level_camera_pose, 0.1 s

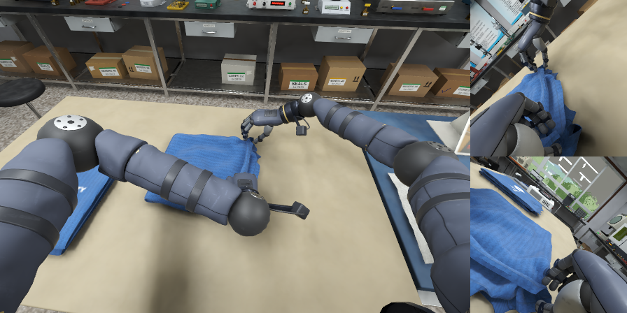R 57 507 531, -34 94 5, -93 -35 14, 22, tips 15 28 125, 21 65 126, 4 65 125, -13 66 121, -28 68 109. L 28 508 289, -6 99 14, -3 14 -99, 22, tips 15 -28 124, 21 -66 125, 4 -66 125, -13 -66 122, -28 -68 109. Base. Head -7 49. Camera 548, 0 75 66, 100 0 0
R514627383466594505407465514022t500500500i500500500m500500500r500500500l500500500 L507627322494599514497514401022t500500500i500500500m500500500r500500500l500500500 B500500500 E500500

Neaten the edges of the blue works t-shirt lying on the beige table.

R515626383467594505407467514030t500496500i500504500m500504500r500504500l500504500 L507626322494599514497514401030t500504500i500496500m500496500r500496500l500496500
